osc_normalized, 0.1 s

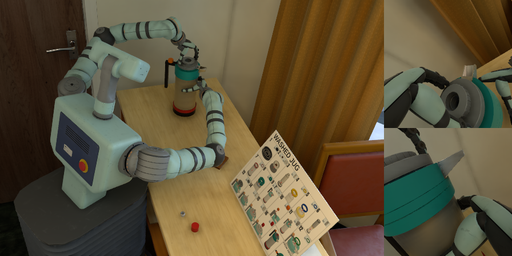R 646 127 159, -26 91 -32, 96 27 0, 81, tips 13 -22 96, 18 100 97, 3 101 98. L 642 141 282, -1 1 -100, -99 12 1, 75, tips 13 4 104, 18 -83 105, 4 -86 105. Base. Camera -499 -942 1290, 56 50 -67, 71 -70 7

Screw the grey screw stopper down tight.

[0.001, -0.002, 0.000, 0.000, 0.000, 0.000, -1.00, 0.000, 0.000, 0.000, 0.000, 0.000, 0.000, 0.000, 0.000, 0.000, 0.000, 0.000, 0.000, -0.001, 0.001, 0.328, -0.78, 0.000, 0.000, 0.000, 0.000, 0.006, -0.001, 0.000, 0.000, 0.000, 0.000, 0.000, 0.000]
